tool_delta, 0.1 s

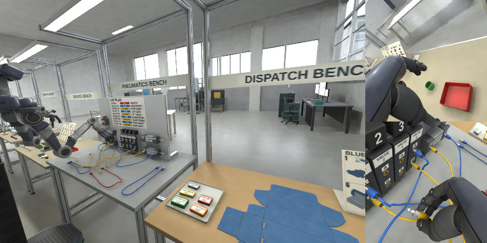R -672 408 1314, -2 93 35, 94 13 -31, 9, tips 15 35 124, 24 59 126, 6 59 125, -10 43 56, -22 42 51. L -1349 264 1570, -2 98 21, 10 21 -97, 96, tips 15 12 123, 24 -106 124, 6 -106 125, -10 -40 66, -21 -39 60. Base. Camera 1416, -1 19 98, 100 6 0

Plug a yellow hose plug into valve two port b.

R511533529497505511491t502523491i498485494m500488494r500500500l500500500 L500500500t500500500i500500500m500501500r500500500l500500500 B500500500
